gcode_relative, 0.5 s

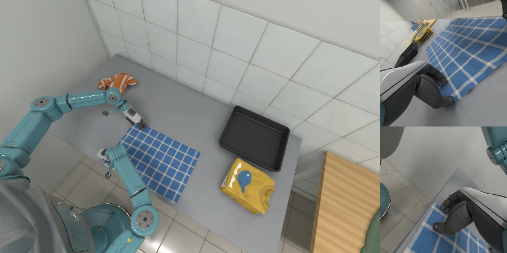R 390 190 797, 1 -2 -100, -41 91 -3, 36, tips 15 21 124, 21 72 126, 4 72 125. L 602 288 797, -1 1 -100, -42 91 1, 36, tips 15 -21 124, 21 -73 125, 4 -72 125. Base. Camera 489 -235 1692, 35 33 -88, 77 -63 7

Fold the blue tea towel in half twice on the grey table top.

T1 G91 G1 X0.0 Y0.0 Z-3.1 A0.0 B0.0 C0.0 S36.5
T2 G91 G1 X0.1 Y0.0 Z-6.4 A0.0 B0.0 C0.0 S36.8
